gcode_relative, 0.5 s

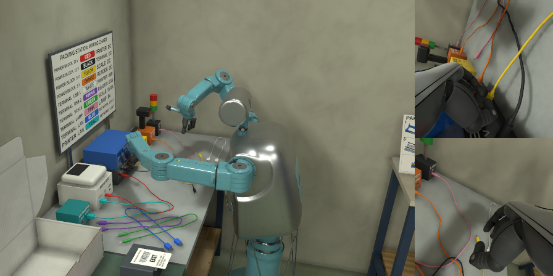R 449 -250 165, 17 -5 -98, -25 -97 0, 13, tips 18 27 106, 18 67 108, 7 43 74. L 676 -87 33, 41 -4 -91, 10 100 0, 3, tips 21 -34 106, 18 -59 108, 7 -45 63. Base. Camera -11 1639 974, 17 -90 -40, -98 -20 4

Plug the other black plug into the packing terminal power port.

T1 G91 G1 X-40.2 Y99.0 Z-40.4 A2.0 B6.6 C-17.7 S13.1
T2 G91 G1 X-14.7 Y19.0 Z58.2 A0.0 B0.4 C0.5 S11.9
T2 M100 (thumb) -3.0 4.8 0.0
T2 M100 (index) -1.0 -7.9 -0.8
T2 M100 (middle) 0.0 1.4 10.3
